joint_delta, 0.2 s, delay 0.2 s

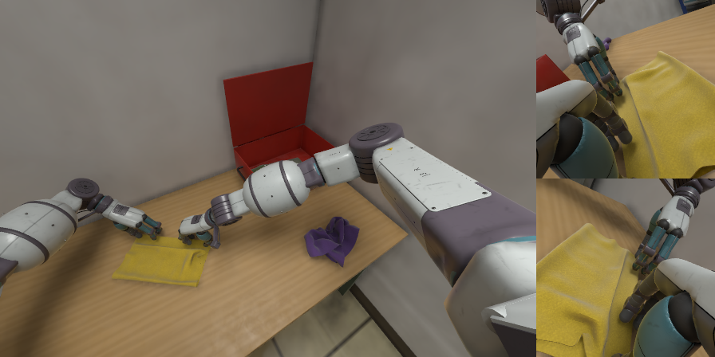R joints 83 22 -114 99 39 -26 41, 545 162 825, 5 9 -99, 39 92 10, 42, tips 21 27 153, 30 90 154, 5 90 154. L joints 50 48 -51 68 108 -86 -102, 615 357 827, -4 -14 -99, 28 95 -15, 46, tips 22 -23 153, 30 -90 155, 6 -90 155. Torso joints 562. Base. Head -12 45. Camera 114 -18 1545, 69 -15 -71, -21 -98 0

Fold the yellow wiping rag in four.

R494501502497494504500504t500496500i500500500m500500500 L509486501475495502501505t499505501i500500500m500500500 B500500500
